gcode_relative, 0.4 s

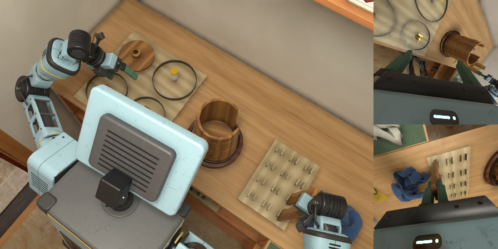R 378 -474 1091, 0 8 -100, 0 100 8, 10. L 393 309 1217, 25 -42 -87, 26 -84 48, 110. Base. Camera 22 -234 2292, 30 21 -93, 57 -82 0

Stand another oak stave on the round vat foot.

T1 G91 G1 X4.9 Y7.3 Z41.0 A0.0 B0.0 C0.0 S0.0
